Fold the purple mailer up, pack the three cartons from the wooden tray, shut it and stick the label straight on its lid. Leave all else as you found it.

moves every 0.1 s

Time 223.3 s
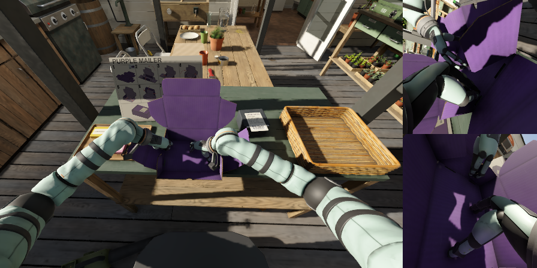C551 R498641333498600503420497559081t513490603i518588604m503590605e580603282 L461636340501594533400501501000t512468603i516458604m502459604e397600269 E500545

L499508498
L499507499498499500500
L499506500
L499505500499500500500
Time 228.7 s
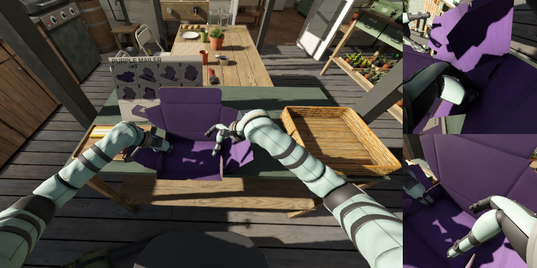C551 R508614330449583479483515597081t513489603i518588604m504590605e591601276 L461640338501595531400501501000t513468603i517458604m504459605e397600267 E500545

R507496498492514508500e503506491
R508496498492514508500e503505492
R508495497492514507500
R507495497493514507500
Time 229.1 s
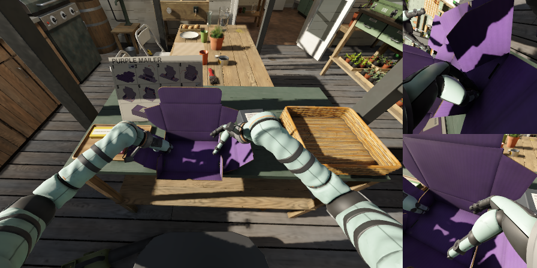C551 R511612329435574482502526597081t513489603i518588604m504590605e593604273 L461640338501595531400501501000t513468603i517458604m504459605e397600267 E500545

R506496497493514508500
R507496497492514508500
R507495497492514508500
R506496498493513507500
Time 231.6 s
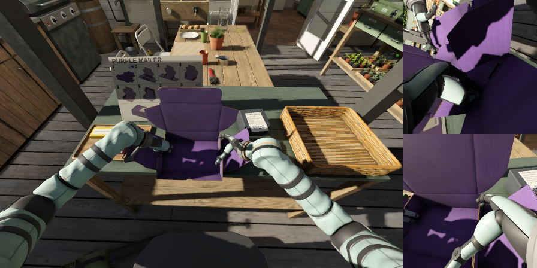C551 R514623328425566500519522596081t512469589i518610590m504611591e593613256 L461640338501595531400501501000t514468603i518458604m504459605e397600267 E500545

R494509499504502499500
R491504499502501500500
R490503501502501500500
R490504501
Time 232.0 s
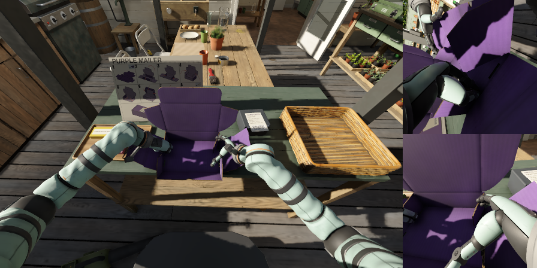C551 R510625328425566504521518596081t512469589i519610590m503611590e589616254 L461640338501595531400501501000t514468603i518458604m504459605e397600267 E500545

R494506500
R498506499500500500500i498500500
R500505499i496499501
hold
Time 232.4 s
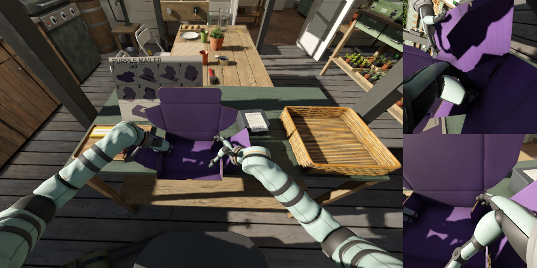C551 R509627329425566506522516596081t512469589i522612589m503611590e588617254 L462640338501595531400501501000t514468603i518458604m504459605e397601268 E500545

R500502499499500500500i494497502
Rm501500501
Ri493497502
Ri492497502 Lt504478490i498509496m500509496
Ri492496502 Lt501492498i499503499m500503499
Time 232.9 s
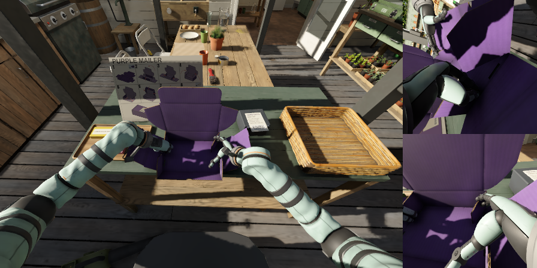C551 R509627329426566506522515596081t512469589i522611589m502611591e588617253 L462640338501595531400501501000t513468603i518458605m503458605e397601268 E500545

Ri491496502m502499501 Lt500501500i501500500m500499500
Ri491496502 Lt500501500i501499500
Ri490496502 Lt500502499i501498499m500498499
Rm503499501 L499500500t501502500i500498500m500498500
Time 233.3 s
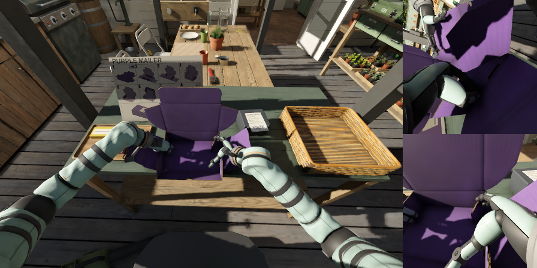C551 R509627329426567506522515596081t512469589i521611589m502611591e588617253 L461640338501595531400501501001t513470603i519456604m504456605e397601268 E500545

Ri489495502 Lt501506500i500493500m500493500
Ri488495502 Lt500514501i500486501m501487500
Rm504500501 Lt500519501i499486500m500488500
Ri487495502m505500501 Lt500520501m500489500
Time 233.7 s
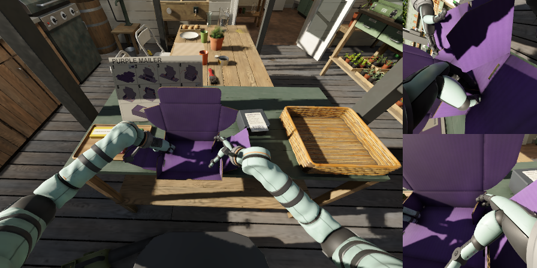C551 R509627329426567506522515596081t512469589i520610589m501610591e588617253 L461640338501595531400501501022t512478603i518443605m504444605e397601268 E500545

Lt500518501i499495500
Ri487495502m506500501 Lt501514501
Ri486495502
Rm507500501
Lt502503500
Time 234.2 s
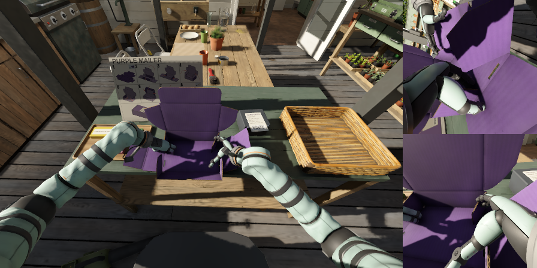C551 R509627329426567506522515596081t512469589i520611590m501611591e588617254 L461640338501595531400500501039t512491604i518440605m504439605e397600268 E500545

Ri485494502m508500501 Lt502501500
L499499499t502499501
Ri484494501m509500500 L499493492498500500500t502498501
Ri484494502 L499485484496500500500t502497501e492496496
Ri483494502m510500500 L499482481496499500500t501495500
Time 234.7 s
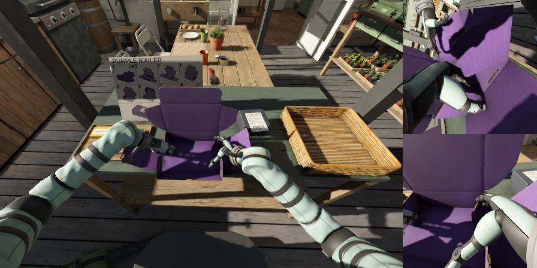C551 R509627329426567506522515596081t512469589i520610590m501610591e588617253 L461637335501596528400500501037t514489605i518440605m504439605e395599267 E500545

L498482481496499500500t499494500
Ri483493501 L499482481495500500500t499494499
Ri482493501m511500500 L499482481495500500500
Ri482492501 L499482481495500500500
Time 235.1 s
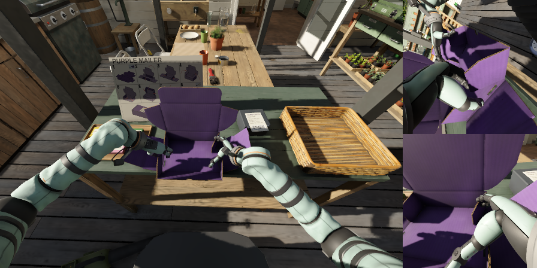C551 R509627329426567506522515596081t512469589i520611590m501610591e588617253 L460631327500597523400500500031t513484604i518440605m504439605e390595265 E500545

Rm512500500 L498483483495500500500t500499500
Ri481492501 L499489489
Rm513500500
hold
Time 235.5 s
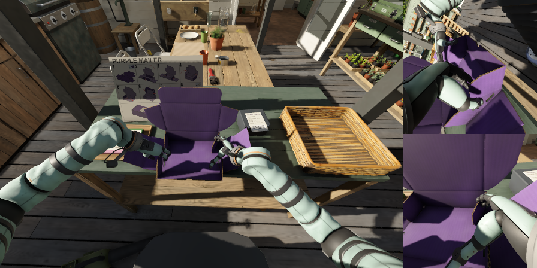C551 R509627329426567506522515596081t512469589i520610589m501610590e588617254 L460625321500598518400500500030t513482604i518440605m504439605e387592264 E500545

Ri480492501m514500500
Ri480492502
Ri479492502
Rm515500501 L501499500
Rm515500500 L501499501
Ri478491501m516500500
hold
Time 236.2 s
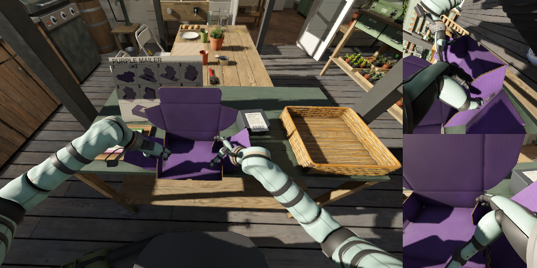C551 R509627329426567506522515596081t512469589i520610590m502610591e588617253 L460626322500598518400500500030t513482604i518440605m504439605e387592265 E500545

hold
Ri477491501m517500500 L501500494t500496500i500504500m500504500
L501501490499500500500
Ri476490501 L501500493t500496500i500504500m500504500
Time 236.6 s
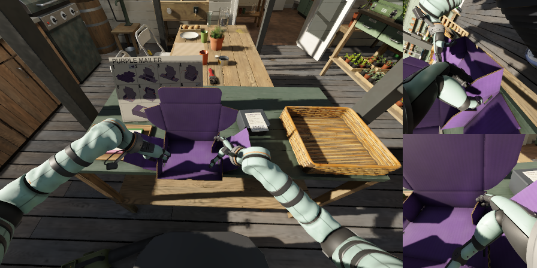C551 R509627329426567506522515596081t512469589i520610590m502610591e588617253 L460626320500598517400500500025t513480604i518442605m504442605e387592264 E500545

Rm518500499 L500499497t500496500i500504500m500504500
L500499499i500504500m500504500
Lt500497500i500504500m500504500
Rm519499499 Lt500497500i500504500m500504500
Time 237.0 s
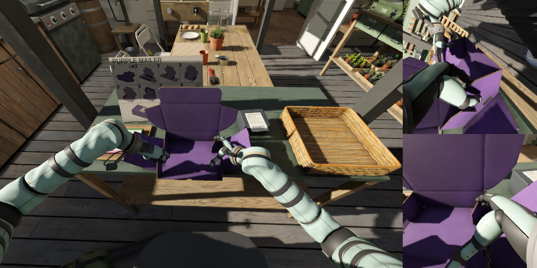C551 R509627329426567506522515596081t512469589i520610590m502611591e588617254 L460626319500599517400500500016t513476604i518447605m504447605e386592263 E500545

Lt499496500i500504500m500504500
Li500504500m500504500
Ri476490500m519499499 Lt500496500i500505500m500504500
Lt500496500i500505500m500504500
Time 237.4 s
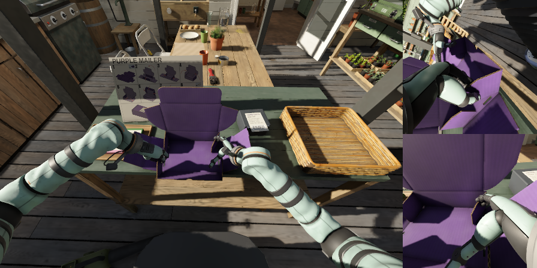C551 R509627329426567507522515596081t512469589i521610590m503611591e588617253 L460626319500599517400500500007t513471604i518452605m504452605e386592263 E500545

Lt500496500i500505500m500504500
Lt500496500i500505500m500504500
Rm519499499 Lt500496500i500504500m500504500
Ri475491501 Lt500495498i500504498m500501499
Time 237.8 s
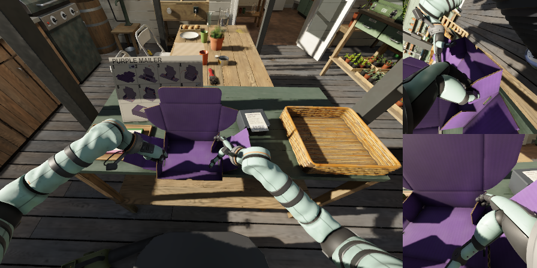C551 R509627329426567506522515596081t512469589i521610590m503611591e588617253 L460626319500599517400500500000t513469605i518456606m504456605e386592263 E500545

Lt502484493i499511494m500504497
Rm519499499 L501500503t503474487i498517491m500507496
L501501507499500500500t504472485i498518490m500508495
L501503512498500500500i498519490m500509496
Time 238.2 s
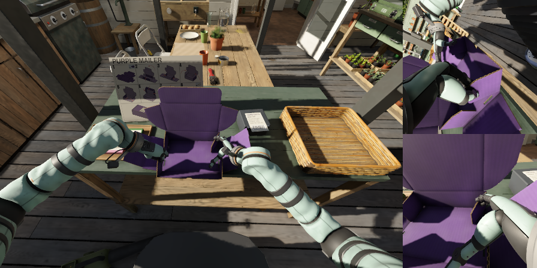C551 R509627329426567506522515596081t512469589i521610590m504611590e588617254 L460627321500599516400500500000t513466603i518457605m503456604e387592265 E500545

L502505515498500500500m501509495
Rm518499500 L502508515498500500500t504474486
Ri475491500 L501510515498500500500
L500511513498500500500
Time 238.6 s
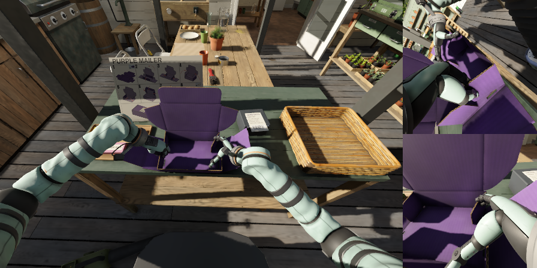C551 R509627329426567507522515596081t512469589i521610590m504611591e588617254 L461630327501599512400501500000t513466603i518457605m505456605e391593269 E500545

L500510510
L500509507499500501500
L500507504
R500505499502499500500 L500505502
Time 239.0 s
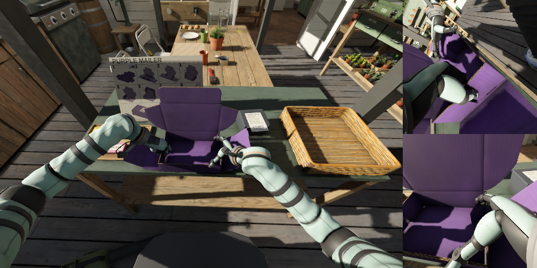C551 R509627329426567507522514597081t512469589i521609590m504611591e588617254 L461633330500600510400500500000t513466603i518457605m505456605e394594272 E500545

R500508498507498500500i475492500 L500503501
R500509497508498500500
R500509498507499500500
R499507499504500500500m516498500
